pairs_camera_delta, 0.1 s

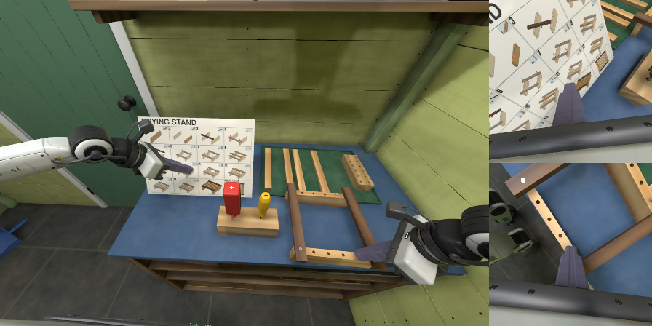R 313 244 434, -14 57 81, 73 -50 47, 0. L -192 22 555, 45 23 86, 70 51 -51, 0. Base. Head 5 45. Camera 1359, 0 -71 -70

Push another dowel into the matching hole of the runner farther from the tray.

R: position x=+2 y=+16 z=+11 rotation rx=-1.6 ry=+0.0 rz=-0.1 | L: position x=+2 y=-1 z=+1 rotation rx=-0.1 ry=-0.1 rz=+0.1 grip=+1 | base forward=+0 left=+0 turn_left=+0.0
